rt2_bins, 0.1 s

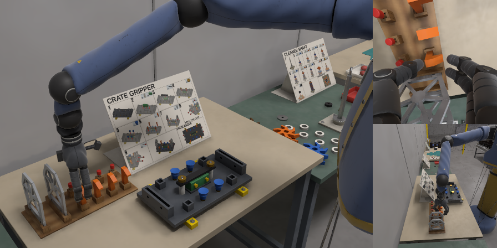R 904 -13 96, -2 2 -100, -71 71 2, 46, tips 0 -35 177, 15 34 178, -15 34 178. Base. Camera 273 826 919, 27 -82 -50, -95 -32 1

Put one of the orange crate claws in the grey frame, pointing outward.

0 128 128 125 128 128 128 178 128 128 128 128 128 128 128 128 128 128 128 128
